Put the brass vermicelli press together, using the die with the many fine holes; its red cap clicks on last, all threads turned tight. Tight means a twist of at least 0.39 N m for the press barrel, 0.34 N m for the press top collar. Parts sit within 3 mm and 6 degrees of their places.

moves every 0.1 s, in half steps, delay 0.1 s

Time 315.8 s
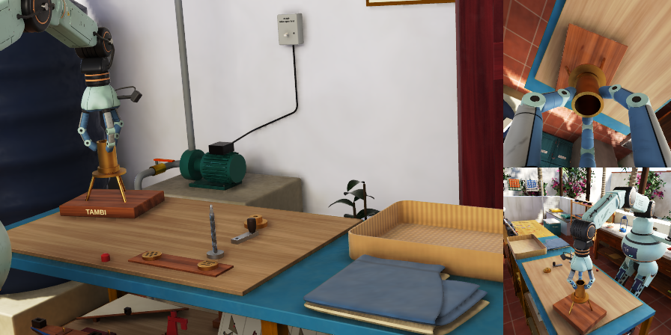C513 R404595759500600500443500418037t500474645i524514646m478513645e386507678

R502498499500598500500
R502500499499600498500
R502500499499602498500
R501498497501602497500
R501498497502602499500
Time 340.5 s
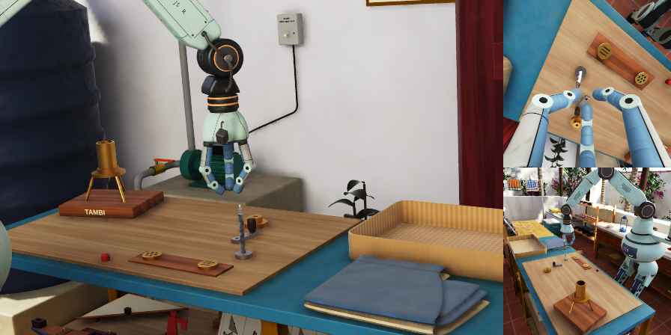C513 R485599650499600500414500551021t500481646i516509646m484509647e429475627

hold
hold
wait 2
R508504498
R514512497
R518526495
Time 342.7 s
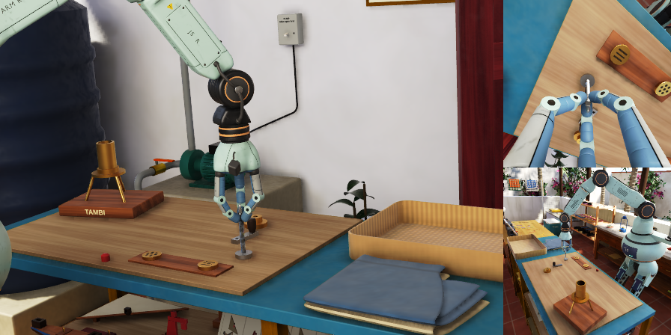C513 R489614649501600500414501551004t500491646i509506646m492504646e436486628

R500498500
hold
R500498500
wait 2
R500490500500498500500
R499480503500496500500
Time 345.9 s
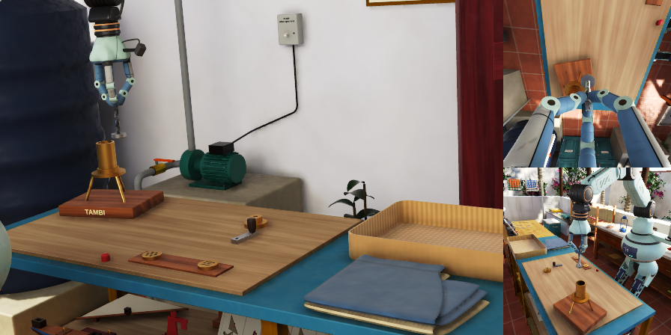C513 R415565740501600499415500447003t500491646i510504646m493505646e390475660

R448504575500478500500i480491487m517489488
R459512562500482500500
R475516549503486501500
R490516531503492501500
R495514516501496502500
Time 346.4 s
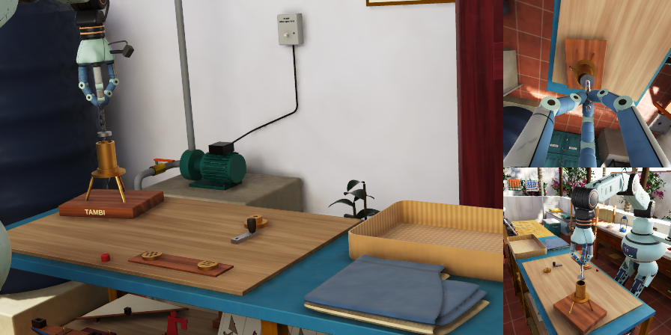C513 R404567757500600500425500433003t500491646i510504646m493505645e385493673

R498506505500498500500m516488488
hold
R500498500
Ri479492487m516488488
hold
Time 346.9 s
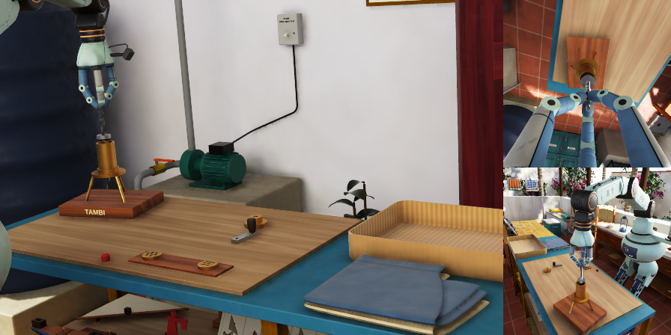C513 R404569759500600500426500432003t500491646i510504646m493505645e385497675

hold
hold
R500498500500502500500
R500500500500506500500
R500502500502514499500
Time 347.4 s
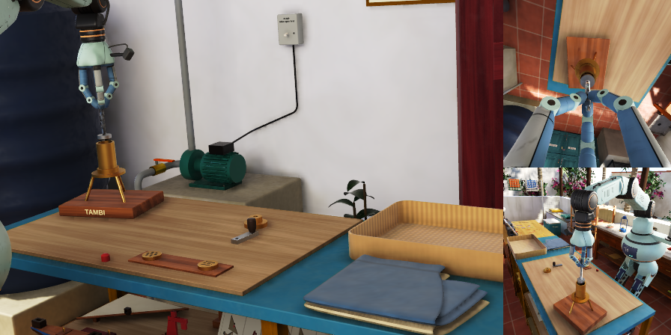C513 R404569759500600500426500433003t500491646i510505646m493505645e385497675

R498504501501520497500
R497504499501526497500t501514491i479492487m515487488
R498506501501530497500
R498504501500528496500
R497506499500524496500
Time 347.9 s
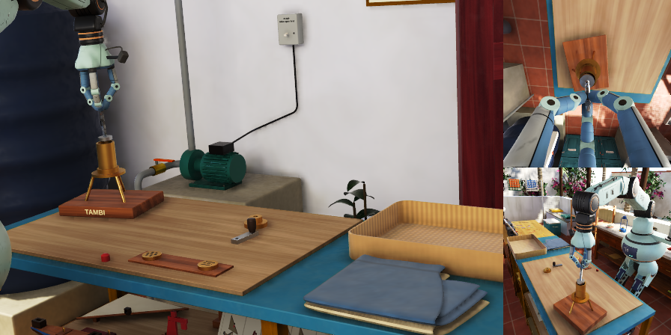C513 R404570759503600500413502452003t500491645i509505646m492504645e384496674

R500508500501518497500
R500510500500512500500
R500516500t501514492i482489487m518491488
R500530500
R500550500i483488488m519493488
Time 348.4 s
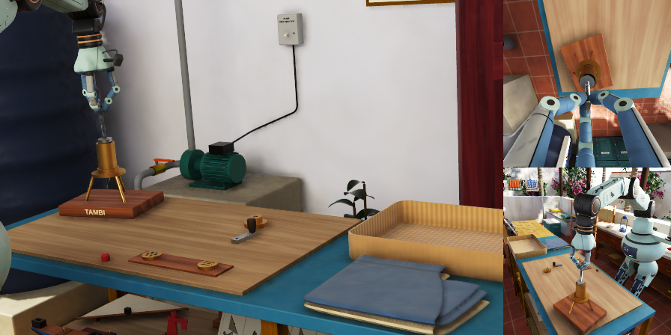C513 R403572759504600500407504463003t500491645i507507645m491501645e384497675

R499572503
R498588505
R499598507
R502576508
R501518502
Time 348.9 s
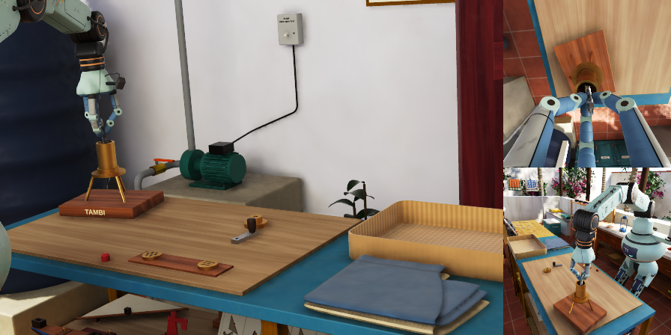C513 R403587759504600499407503463002t500492645i509509646m495501643e384502677

R500500496t500514492i483485488m515495491
R500500500502500499500
Ri482485487m515494491
Rt500514492
hold
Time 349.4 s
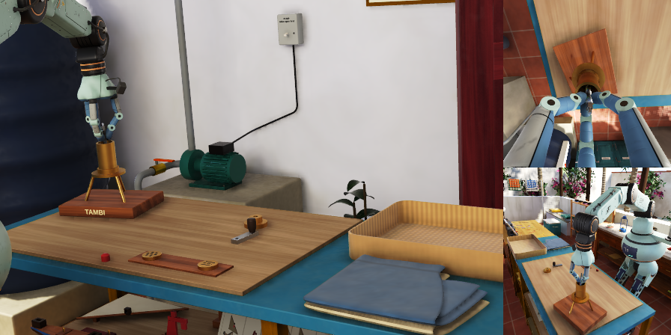C513 R403588759504600500407504463002t500491645i509509646m495501643e384503677

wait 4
Rt500507496i490492494m508497495
Rt500501500i499500500m501500500
Rt500498500i502501500m498501500
Rt500496500i503502500m497502500
Rt500494500i505501499m494504501
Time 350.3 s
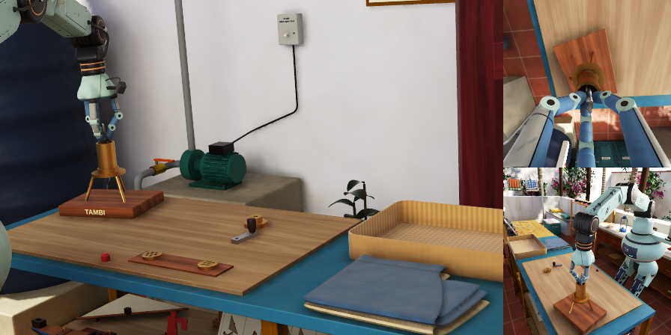C513 R403588759504600500407504463006t500490646i511511647m493501644e384503677

Rt500494500i505500500m493506502
Ri504499500m494505502
Rt500497500m496504501
Ri501499500m497502501
Rt500499501
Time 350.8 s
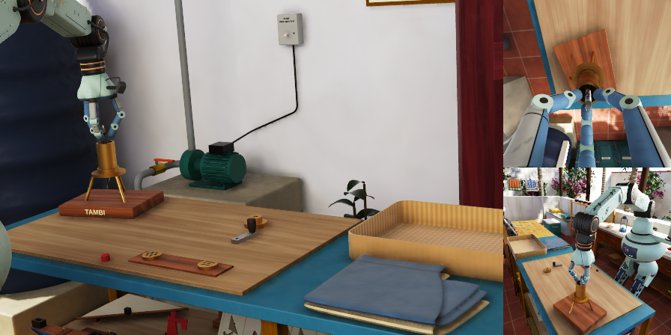C513 R403588759504600500407504463019t500482646i516510647m486508646e384503677

Rm499501501
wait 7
R500492500
R500480500
R500464500
R500454500t500494500i505502500m495503500
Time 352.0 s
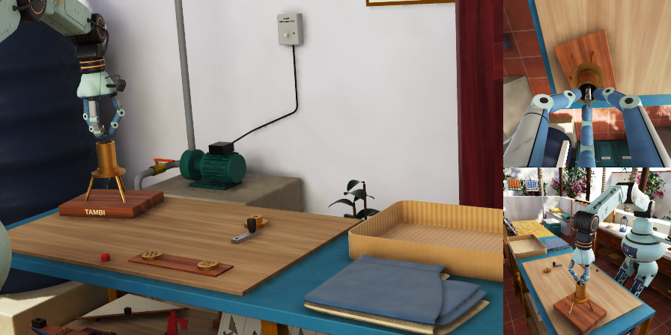C513 R403586759504600500407504463022t500481647i516510647m484509647e384502677

R502456495t500489500i509505500m491506500
R504462486
R517462470
R535462452
R556474436499500503500m499500500
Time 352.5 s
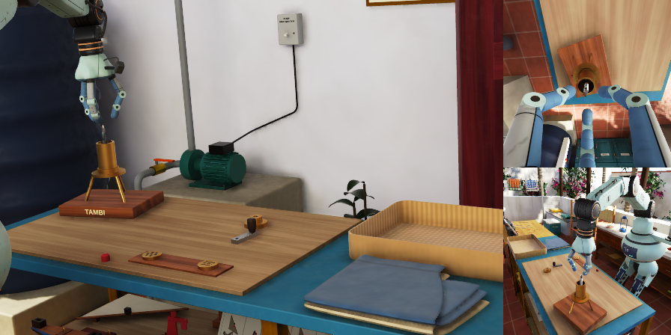C513 R405575756504600500407504462041t500471647i524514647m475515647e384493673

R572490429
R584504429
R586514433498498501500
R585520436
R587524435
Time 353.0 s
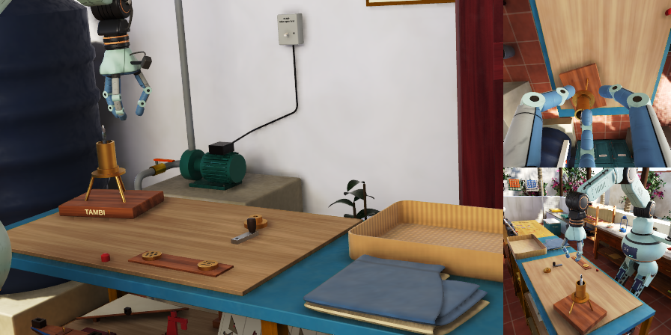C513 R425573738503600500408503462043t500470647i525515647m475515647e394479662

R586528437500500500500
R586532440
R587536442500498500500
R586538444
R588542445498500501500
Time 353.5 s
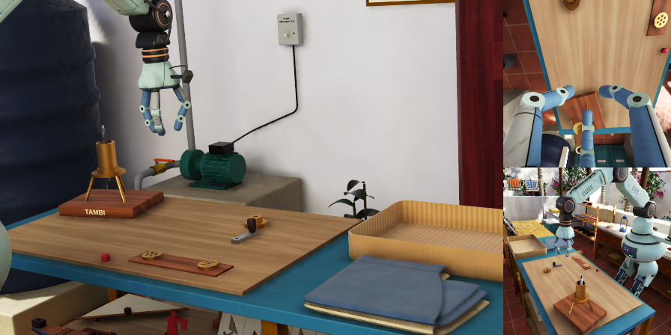C513 R446580722502600500408502462043t500470647i525515647m475515647e406479655

R586544449
R585550452501500502500
R584552454
R582558458
R580564464
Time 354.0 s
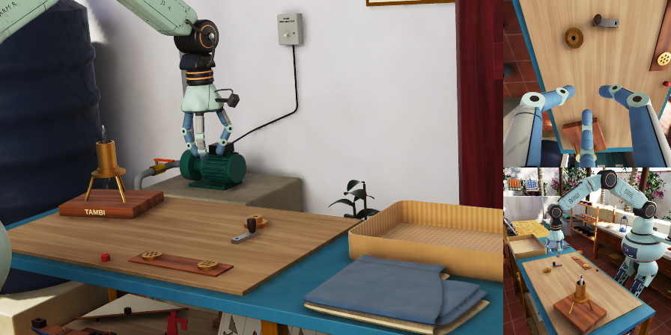C513 R470592708500600500408500461043t500470647i525515647m475515647e420489652

R576572473500498500500
R571576483
R553570495
R538560502
R522542506
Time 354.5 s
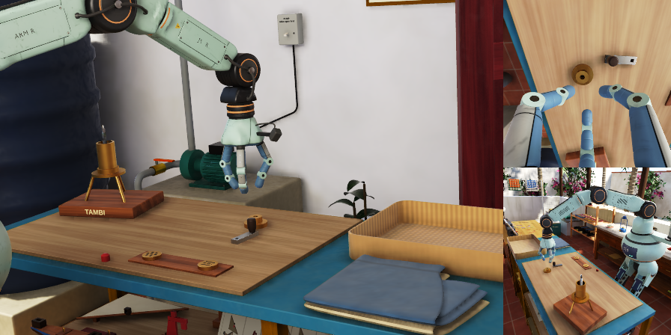C513 R492613700500600500408500460043t500470647i525515647m475515647e432512650

R512526505
R504512502
R501504502500500500500
hold
hold
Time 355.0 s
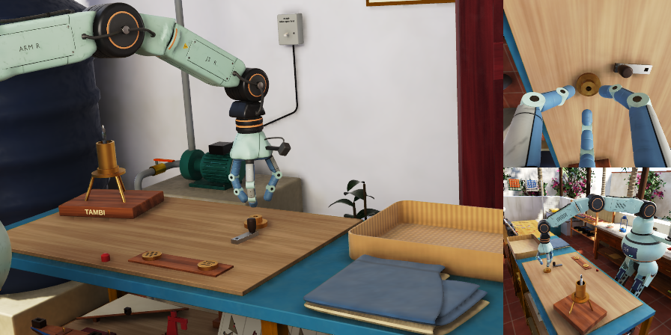C513 R495619701500600500408500460043t500470647i525515647m475515647e434521651

hold
R499508498
R496520498
R496534498
R499542498t500506500i496497500m505497500
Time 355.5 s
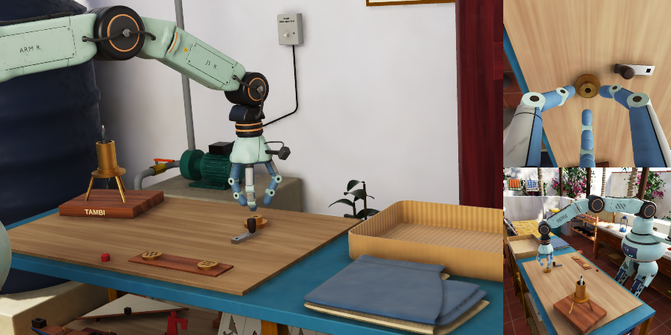C513 R495622701500600500408500460043t500470647i525515647m475515647e434523651

R500538500
R500526500t500506500i496497500m505497500
R500512500t500506500i495498500m505497500
Rt500506500i495498500m505497500
R500500500t500506500i495498500m505497500
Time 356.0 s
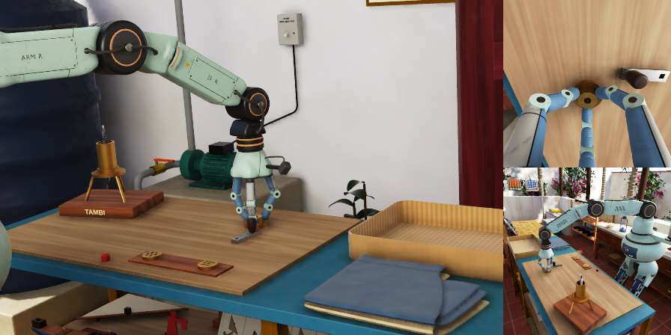C513 R495629701500600500408500460028t500479647i520511647m481511647e435529651

Rt500502499i498499499m502499499
Rt500514493i483490490m518490490
Rt500526484i469481477m532482476
Rt500534477i461477466m539478465
Rt500532479m538479467
hold
